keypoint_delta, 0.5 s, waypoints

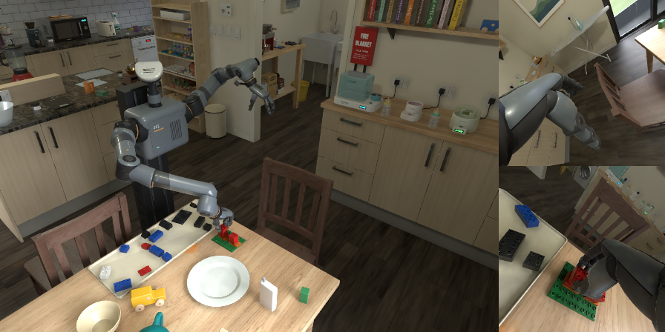R -120 1042 1169, -1 100 1, 63 0 78, 25, tips 16 26 123, 25 67 125, 6 67 125, -14 43 56. L 60 674 1667, 1 100 0, -91 1 42, 96, tips 17 13 122, 29 -106 123, 6 -107 125, -18 -107 121. Base. Camera 1106, 0 52 85, 100 0 0

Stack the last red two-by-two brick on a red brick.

R501511500509500512490500489t506539483i498478493m500480492r500500500 L500500500 B500500500
